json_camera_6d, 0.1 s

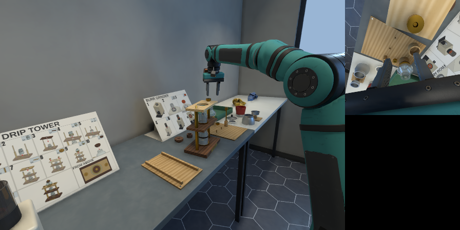R 239 -129 940, 6 90 43, -100 5 4, 46. Camera 443, -6 -96 -29
{"arm": {"position": [0.239, -0.129, 0.940], "rotation": [-0.013, 0.427, -0.904, -0.998, 0.053, 0.039], "gripper": 0.046}}

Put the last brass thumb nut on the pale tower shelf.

{"arm": {"position": [0.256, -0.128, 0.967], "rotation": [0.203, 0.477, -0.855, -0.979, 0.113, -0.169], "gripper": 0.046}}
